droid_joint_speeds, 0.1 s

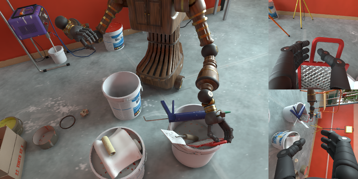R joints 34 25 104 96 -97 -42, 552 -150 746, 8 92 -37, 3 37 93, 45, tips 0 -32 145, 23 30 146, 0 30 146, -23 30 146. L joints 7 30 75 -24 -37 154, 634 611 391, 69 58 -44, 65 -76 1, 22, tips 0 21 145, 23 -19 146, 0 -19 146, -23 -19 146. Torso joints 345. Camera 1145 510 1204, -57 -42 -71, -48 87 -13

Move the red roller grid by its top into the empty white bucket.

[0.00, 0.00, 0.00, 0.00, 0.00, 0.00, 0.65, 0.000, 0.000, 0.000, 0.000, 0.000, 0.000, 0.000, 0.000, 0.000, 0.000, 0.000, 0.000, 0.00, 0.00, 0.00, 0.00, 0.00, 0.00, 0.88, 0.000, -0.011, -0.002, 0.000, 0.016, -0.003, 0.000, 0.016, -0.003, 0.000, 0.016, -0.003, 0.000]
